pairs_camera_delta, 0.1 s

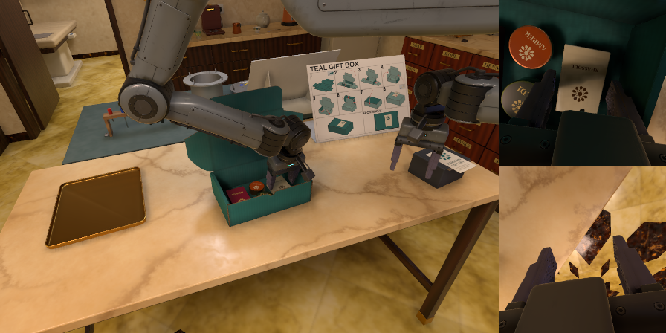R 406 4 748, 4 82 57, 87 25 -42, 70. L 95 44 912, -7 62 78, 93 -25 28, 62. Base. Camera 1402, -4 -82 -57

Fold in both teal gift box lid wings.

R: position x=+0 y=+0 z=+0 | L: position x=-4 y=-38 z=-28 rotation rx=+0.0 ry=+0.2 rz=+0.2 | base forward=+0 left=+0 turn_left=+0.0
